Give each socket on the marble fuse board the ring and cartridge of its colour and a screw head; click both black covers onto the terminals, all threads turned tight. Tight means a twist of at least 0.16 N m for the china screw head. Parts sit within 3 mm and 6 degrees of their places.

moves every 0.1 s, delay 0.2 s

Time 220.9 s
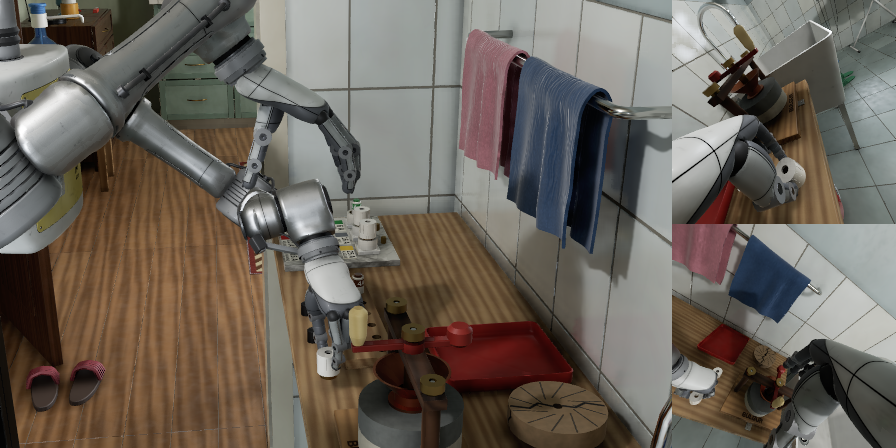C520 R485581511500600500600500496104t509490633i525612635m507613635r489613631e416561444 L494661547500600500450500586016t515472634i517428635m507453573r489456564e454635649

L496470537500490500500t502480494m500499498r500499498
L495482546500489500500t502480494
L494492552501488501500t502480494m500499499r499498499
L494497554501487501500t502481495m500499499
L494499554501487500500t502481495
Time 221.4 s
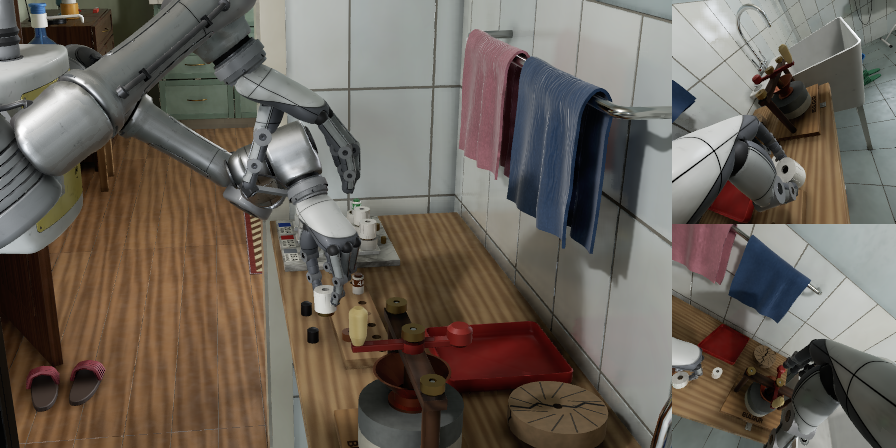C520 R485581511500600500600500496104t509490633i525612635m507613635r489613631e416561444 L492642566501600499433501574016t515472634i517428635m507452568r489454560e454633663

L494500553501486500500t502481495
L494500554501485501500t502481495
L494500555500485501500t502481495
L494500555500485500500t502480495
L494500554501485500500t502480495
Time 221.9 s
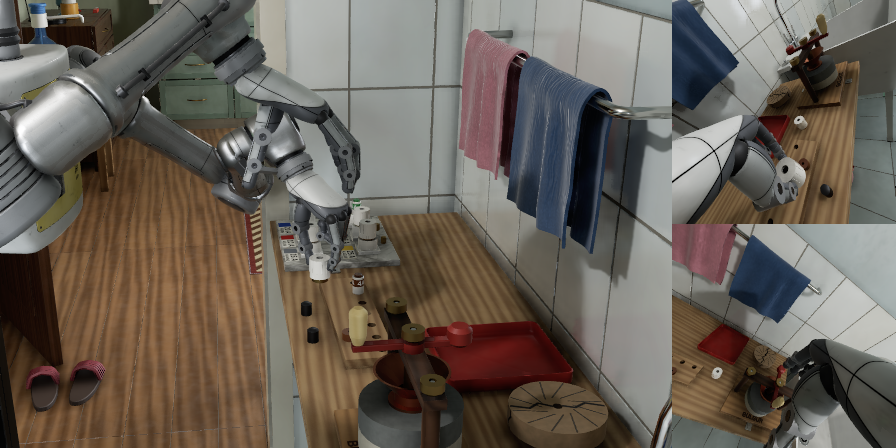C520 R485581511500600500600500496104t509490633i525612635m507613635r489613631e415561444 L490641592500600500417500556016t515472634i517428635m507451568r488453560e446636679

L494500554501485501500t502480495
L494500555501485501500t503480495
L494501555501484500500t503480494
L494500555501484500500
L494500554501484501500
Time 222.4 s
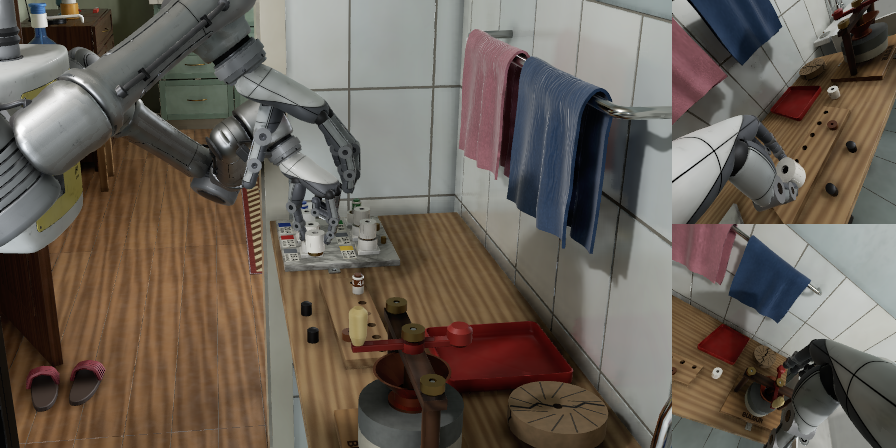C520 R485581511500600500600500496104t509490633i525612635m507613635r489613631e415561444 L487641621500600499405500531016t515472634i517428635m507451568r488453560e432638698

L494500554501484501500
L494500554501485500500
L493500554501485500500
L493500555501485500500
L494500554501486500500
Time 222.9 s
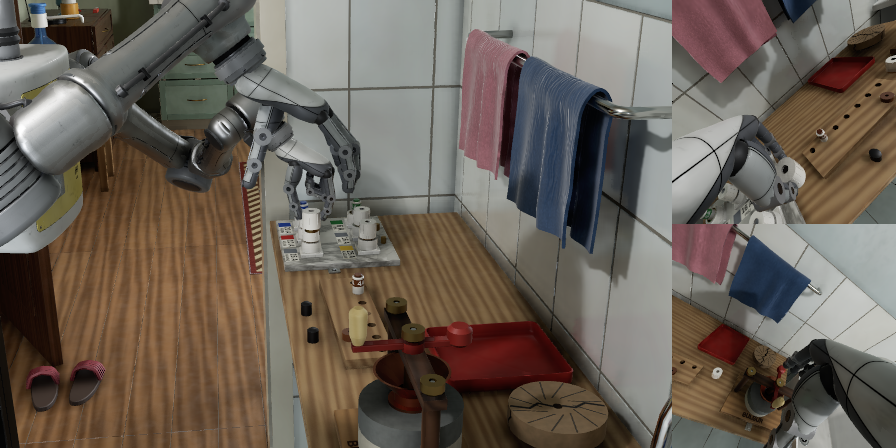C520 R485581511500600500600500496104t509490633i525612635m507613635r489613631e415561444 L484641651500600499400500502016t515472634i517428635m507451568r488453560e414636714

L494500554501486500500
L494500554501486500500e468489518
L494500554501487500500
L494500554501488500500
L494500554501488500500
